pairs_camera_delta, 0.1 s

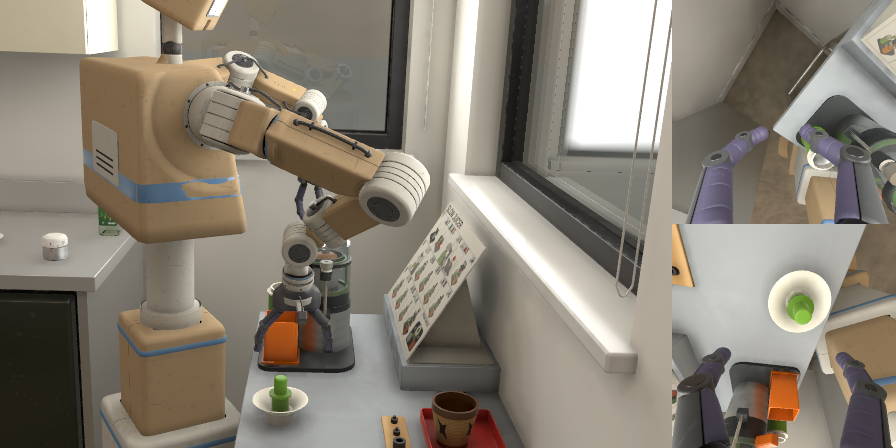R -84 239 1497, -8 86 50, -99 -1 -15, 124, tips 0 -71 146, 0 70 147. L -70 -14 2038, -4 97 26, 65 22 -73, 36, tips 0 26 146, 0 -26 147. Base. Camera 1525, 4 -97 -26

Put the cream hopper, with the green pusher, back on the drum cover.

R: position x=-8 y=+28 z=-25 rotation rx=+3.2 ry=-9.2 rz=-1.9 grip=+1 thumb thumb_x=+0 thumb_y=+0 thumb_z=+0 index index_x=+0 index_y=+0 index_z=+0 | L: position x=+0 y=+0 z=-1 grip=-1 thumb thumb_x=+0 thumb_y=+0 thumb_z=+0 index index_x=+0 index_y=+1 index_z=+0 | base forward=+0 left=+0 turn_left=+0.0
